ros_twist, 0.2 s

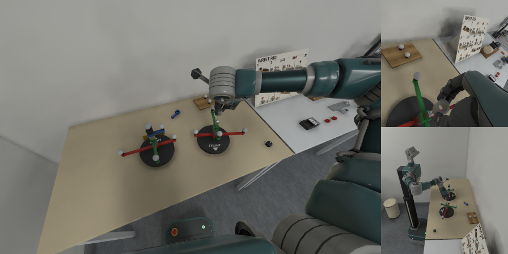R 503 -190 236, 7 8 -99, 66 -75 -2, 18, tips 15 31 124, 24 63 125, 7 64 126, -10 43 56, -22 41 51. Base. Head -8 52. Camera 128 -15 631, 61 -8 -79, -14 -99 0

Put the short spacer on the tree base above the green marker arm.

twist: {linear: {x: -0.002, y: -0.007, z: -0.047}, angular: {x: 0.12, y: -0.10, z: 0.00}}
gripper: {position: 0.003}
thumb: {thumb_x: 0.000, thumb_y: 0.000, thumb_z: 0.000}
index: {index_x: 0.000, index_y: 0.000, index_z: 0.000}
middle: {middle_x: 0.000, middle_y: 0.000, middle_z: 0.000}
ring: {ring_x: 0.000, ring_y: 0.000, ring_z: 0.000}
little: {little_x: 0.000, little_y: 0.000, little_z: 0.000}
cmd_vel: {linear: {x: 0.000, y: 0.000}, angular: {z: 0.00}}
head: {pan: 0.00, tilt: 0.00}
